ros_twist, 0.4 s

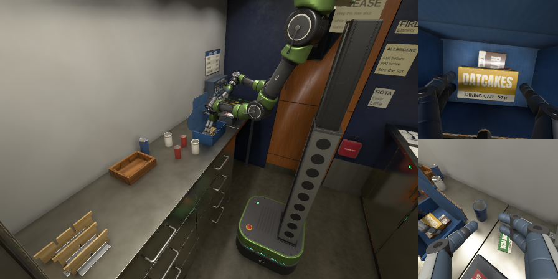R 645 -256 1090, 65 48 -59, 62 -79 4, 35, tips 0 -27 146, 12 26 146, -12 26 147. L 565 -3 940, 17 0 -98, 0 -100 0, 111, tips 0 65 145, 12 -64 147, -12 -64 147. Base. Camera 36 1093 1580, 38 -77 -51, -89 -45 2

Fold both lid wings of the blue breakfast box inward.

right_twist: {linear: {x: 0.004, y: 0.099, z: -0.068}, angular: {x: 0.02, y: 0.11, z: 0.20}}
right_gripper: {position: 0.035}
right_thumb: {thumb_x: 0.000, thumb_y: 0.000, thumb_z: 0.000}
right_index: {index_x: 0.000, index_y: 0.000, index_z: 0.000}
right_middle: {middle_x: 0.000, middle_y: 0.000, middle_z: 0.000}
left_twist: {linear: {x: 0.018, y: 0.065, z: 0.153}, angular: {x: -0.06, y: -0.49, z: -0.53}}
left_gripper: {position: 0.079}
left_thumb: {thumb_x: 0.000, thumb_y: -0.047, thumb_z: 0.000}
left_index: {index_x: 0.000, index_y: 0.045, index_z: -0.001}
left_middle: {middle_x: 0.000, middle_y: 0.045, middle_z: -0.001}
cmd_vel: {linear: {x: 0.000, y: 0.000}, angular: {z: 0.000}}
